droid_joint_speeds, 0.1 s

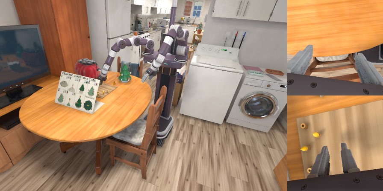R joints 31 77 7 68 -60 19 -71, 496 -523 81, 11 -40 -91, -99 -12 -7, 28. L joints -8 26 38 78 41 41 57, 486 32 285, 2 -44 -90, -99 14 -9, 94. Torso joints 829. Base. Camera 1571 571 822, -77 -40 -50, -49 87 6

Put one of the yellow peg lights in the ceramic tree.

[-0.16, 0.10, 0.03, -0.27, -0.68, -0.24, -0.37, 0.71, -0.01, 0.00, 0.00, 0.00, 0.00, 0.00, 0.01, 0.00, 0.000, 0.000, 0.000, 0.00]
